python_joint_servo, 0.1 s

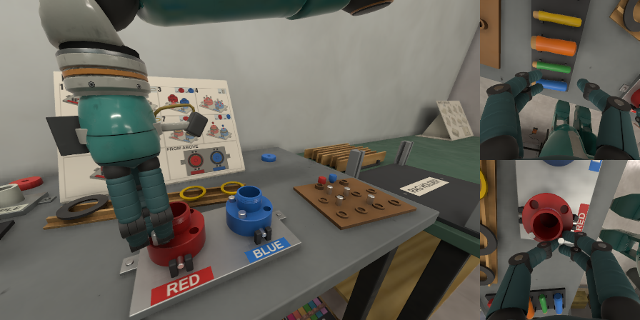R joints 104 36 -86 106 -84 79 78, 373 1 66, -6 -3 -100, -98 -21 6, 1, tips 0 -10 146, 12 11 147, -12 5 145. L joints 84 78 -65 121 -85 89 -10, 396 248 114, -1 2 -100, 29 -96 -2, 53, tips 0 36 146, 12 -35 146, -12 -35 146. Torso joints 468. Base. Head -23 20. Camera 193 -37 208, 86 -37 -34, -40 -92 0
right.servo_j([1.809, 0.623, -1.494, 1.845, -1.459, 1.381, 1.365])
right.gripper.move(0.001)
right.move_thumb(0.000, -0.010, 0.146)
right.move_index(0.012, 0.011, 0.147)
right.move_middle(-0.012, 0.005, 0.145)
left.servo_j([1.467, 1.354, -1.140, 2.115, -1.483, 1.548, -0.175])
left.gripper.move(0.053)
left.move_thumb(0.000, 0.036, 0.146)
left.move_index(0.012, -0.035, 0.146)
left.move_middle(-0.012, -0.035, 0.146)
torso.move(0.468)
base.move(0.000, 0.000, 0.000)
head.move(-0.408, 0.350)

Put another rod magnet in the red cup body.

right.servo_j([1.805, 0.621, -1.497, 1.844, -1.465, 1.377, 1.366])
right.gripper.move(0.000)
right.move_thumb(0.000, -0.006, 0.144)
right.move_index(0.012, 0.004, 0.144)
left.move_index(0.012, -0.036, 0.146)
head.move(-0.406, 0.350)
